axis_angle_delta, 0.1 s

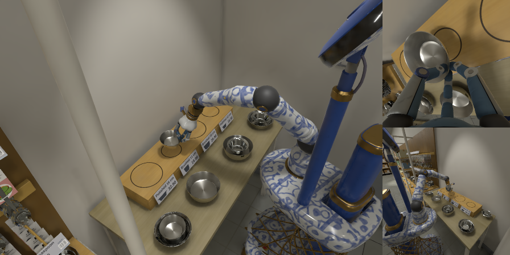R 524 380 187, 27 33 -91, -58 -70 -42, 3, tips 0 -4 145, 9 7 149, -9 11 148. Camera -367 872 1107, 65 -41 -65, -57 -82 -5

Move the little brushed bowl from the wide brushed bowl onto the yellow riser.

position: 0.8 0.0 -0.2; rotation: 0.16 0.02 -0.99 1.3; gripper: 0.4; thumb: 0.0 1.5 -1.0; index: -0.9 -1.6 -0.8; middle: 0.1 -0.6 -0.1
